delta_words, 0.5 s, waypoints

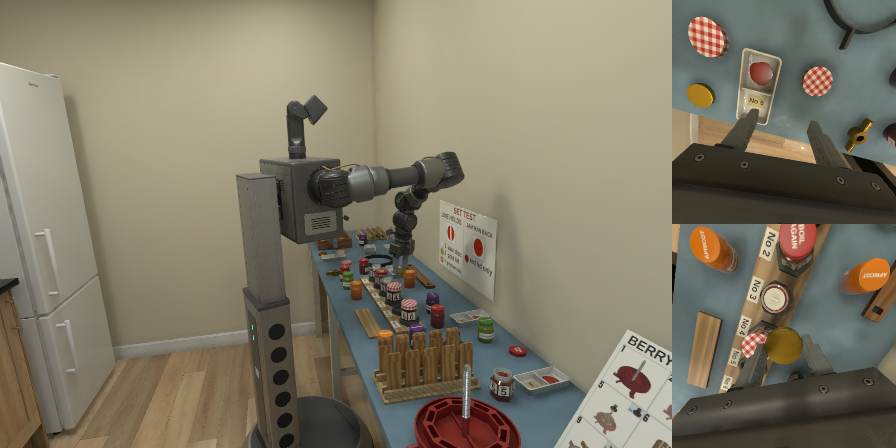R 232 550 1518, -9 99 9, 71 0 71, 48. L -41 584 2057, 0 100 0, 25 0 -97, 68. Base. Camera 692, -1 22 97, 100 5 0

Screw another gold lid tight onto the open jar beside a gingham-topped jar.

R left 36 down 5 away 32 ccw 51 close 12 L left 59 down 34 away 128 ccw 2 B500500500
